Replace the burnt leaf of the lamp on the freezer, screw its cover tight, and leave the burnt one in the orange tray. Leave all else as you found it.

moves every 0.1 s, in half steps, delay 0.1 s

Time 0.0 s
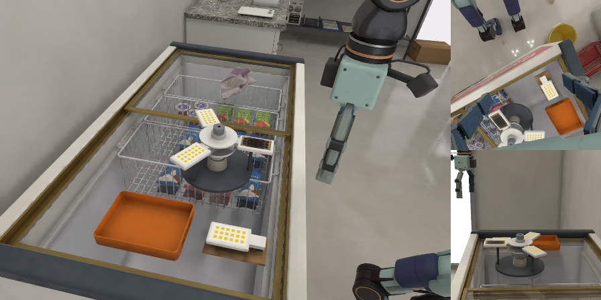C538 R552584357500600500457500410138e637490346

hold
B503498504
B511491515
B522483530
B531477542
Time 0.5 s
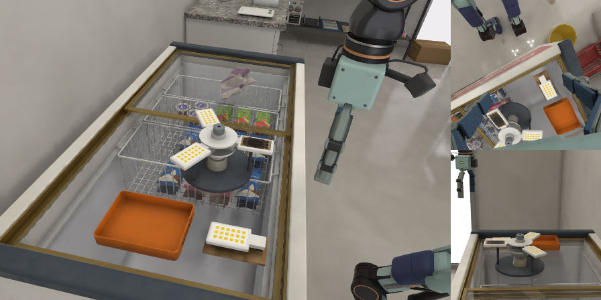C538 R550584357500600501459501409138e636490348

B537474549
B539472552
B536474548
B530478541
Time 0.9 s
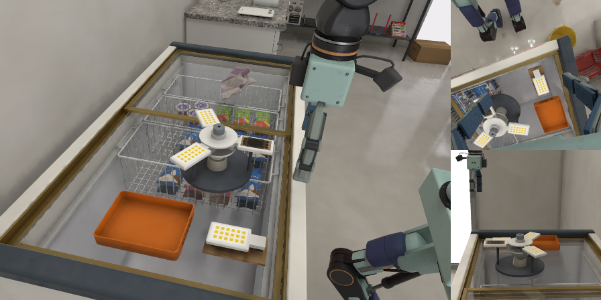C538 R537584358500600500475501403138e622490364

B521485528
B510493514
hold
hold
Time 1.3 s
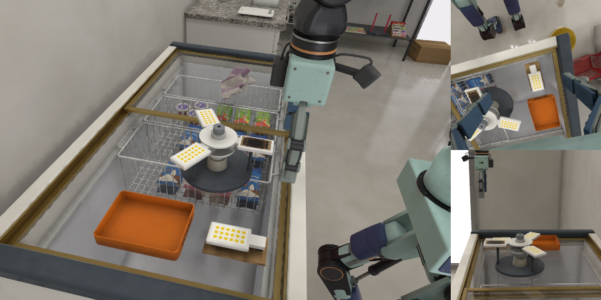C538 R533584358501600500481500402138e617490368

hold
hold
hold
R496502509500514500460
R489504521498532500460
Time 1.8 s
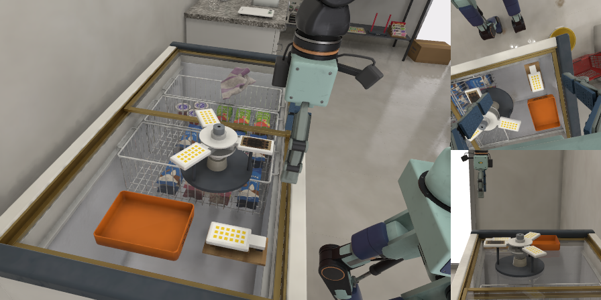C538 R533584358500600500479500402138e618490368

R479508540498556500460
R475510554500576500460
R470514561500588500460
R469514566500594500460
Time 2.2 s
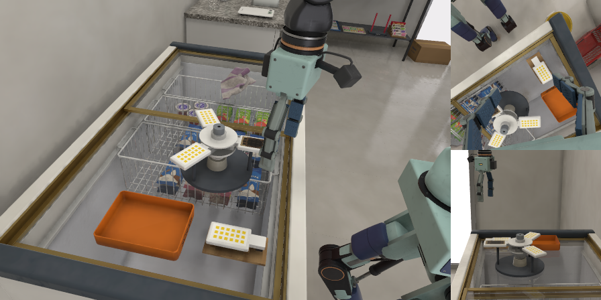C538 R530586366500600500444500417102e614491368

R469512566500594500460
R471512565500592500500
R471514565500592500500
R469514566500594500500
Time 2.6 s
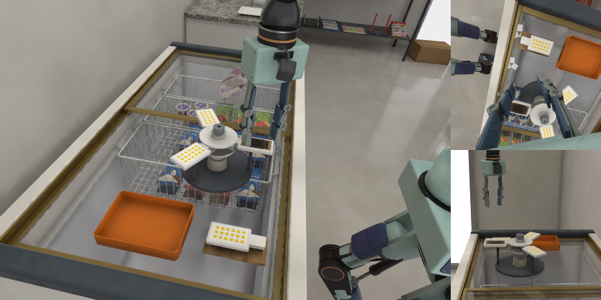C538 R522589382500600499401500483048e605494371

R469514564500594500500
R469512564502594501500
R471512563502592501500
R471514563500594500500
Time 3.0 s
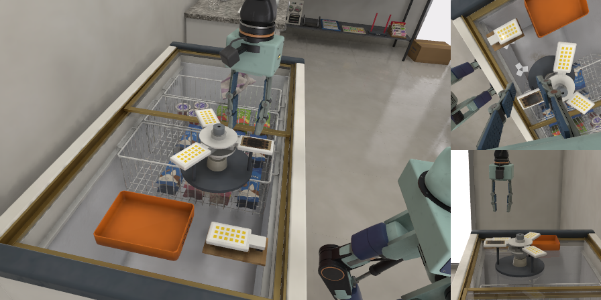C538 R515592396500600500415500553048e595497372

R472516561500590500500
R473516556500592500500
R475518554500594502500
R474520552502592501500
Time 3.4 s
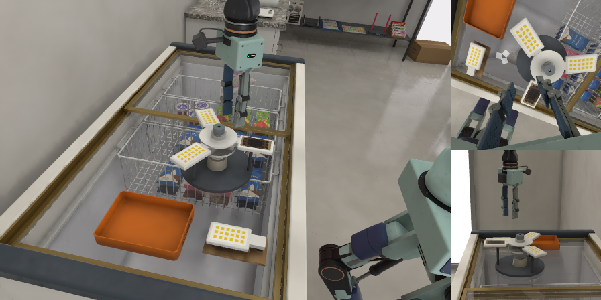C538 R509595409501600499470501595048e585503374

R476520550502592500500
R478518545500586500500
R484514535500564500500
R489508523500540502500e478516495
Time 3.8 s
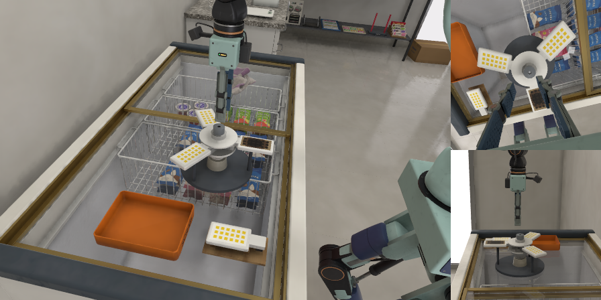C538 R504600420500600500535500594048e577509375

R494504510500520502500
hold
hold
hold
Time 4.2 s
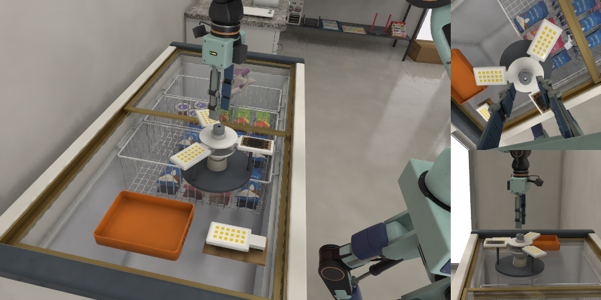C538 R503600422500600500547500588048e575510375

hold
hold
R500512498
R500528498
R500546498
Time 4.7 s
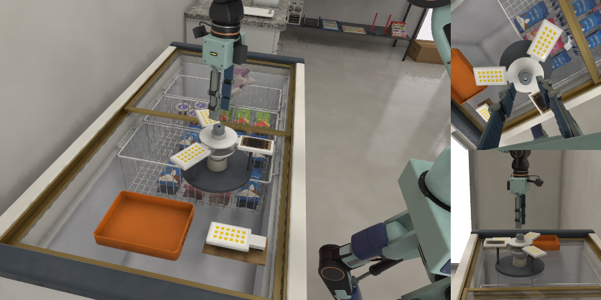C538 R503602422500600500547500588048e575511374

R500554498
R500544500
R500528500
R500514500
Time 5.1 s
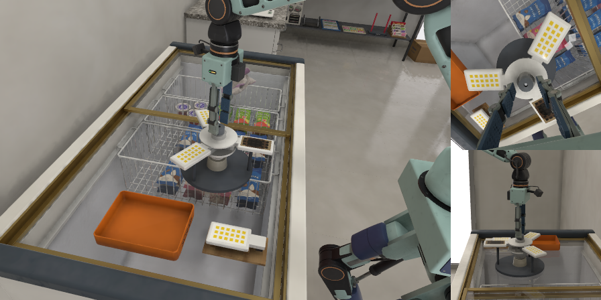C538 R503611421500600500547500588048e573513374

hold
R500500500
hold
R500500502502498500473
hold
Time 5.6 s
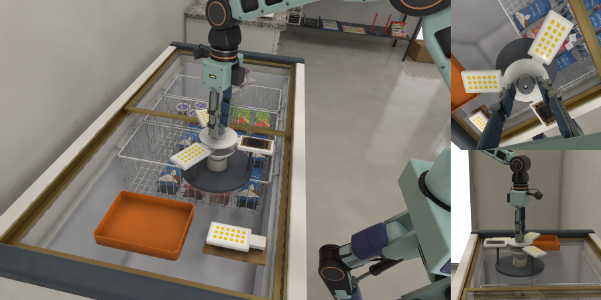C538 R503613421500600500547500588048e572513374

R500500500500500500500
hold
hold
hold
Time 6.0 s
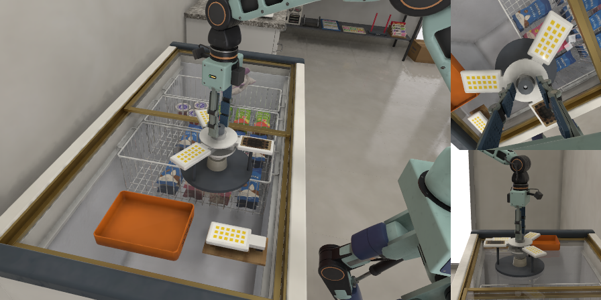C538 R503613422500600500546500589041e572513374

hold
hold
R500500502500492500500
R500500502500456500500
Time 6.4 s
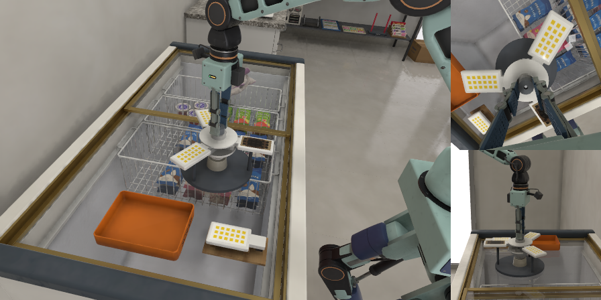C538 R503613421500600500546500589030e572513374

R500500502500414500500
R500500502500396500500
R500500502502394500500
R500500502502392501500
